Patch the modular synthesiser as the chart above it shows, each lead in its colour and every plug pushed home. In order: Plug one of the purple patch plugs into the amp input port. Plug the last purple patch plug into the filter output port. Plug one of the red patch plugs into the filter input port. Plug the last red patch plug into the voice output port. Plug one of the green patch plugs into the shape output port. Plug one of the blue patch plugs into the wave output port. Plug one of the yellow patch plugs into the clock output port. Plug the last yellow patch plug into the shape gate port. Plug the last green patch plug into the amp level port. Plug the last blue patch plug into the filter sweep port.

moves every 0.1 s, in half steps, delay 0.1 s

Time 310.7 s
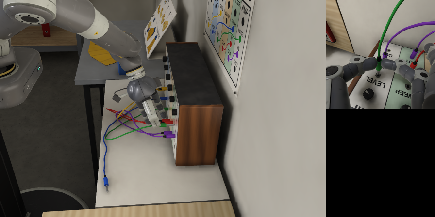C534 R500670481539588471492534594006t500482659i530595676m500511661r470595676e432551434

R516500501500498500500
R520500503500496500500
R520500503500496502500
R516498503500496500500
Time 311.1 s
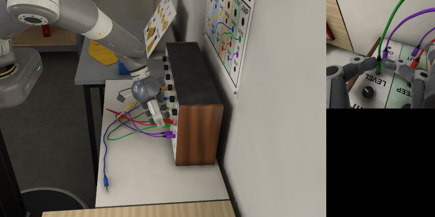C534 R503670481538588472491534593006t500482659i530595676m500510661r470595676e433551434

Re500508494
hold
hold
R502500500m500476484
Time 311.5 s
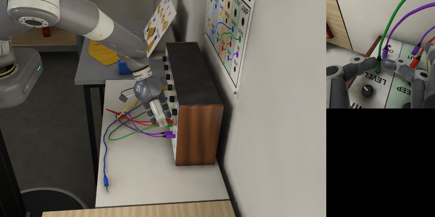C534 R504670481539588472490534593006t500481659i530595676m500510661r470595676e433552434

Rt500513493i500507496m500482489r500507496
Rt500505496i500517491m500496495r500517491
R500500500t500500499i500523487m500505499r500523487
R488504497500496500500t500499499i500520487m500507499r500520487
R478506493i500514489m500507500r500514489
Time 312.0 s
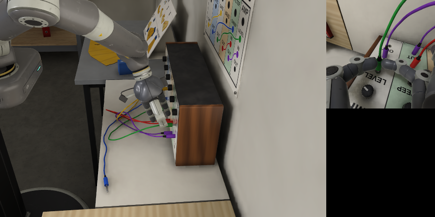C534 R504670481539588473489534593007t500482658i530614666m500513660r470614666e432552433

R482504493500498498500i500508493m500504500r500508493
Rm500501500
hold
Ri500501499
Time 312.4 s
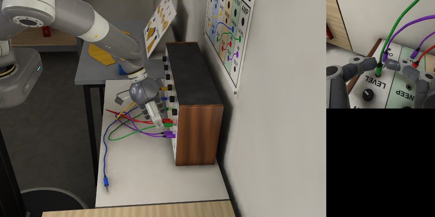C534 R502671480540588473488534593013t500481658i530624657m500518660r470624657e431551432

Rt500504500m500496500
Rt500505500m500495500
hold
Rt500504500m500495500
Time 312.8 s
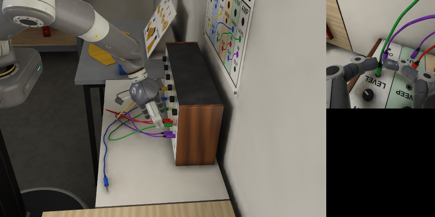C534 R502671480540588473488534593005t500485658i530625657m500513660r470624657e431551432

Rt500503500m500495500
Rt500503500m500495500
Rt500499500m500499500
Rt500505497i500497503m500492495r500497503
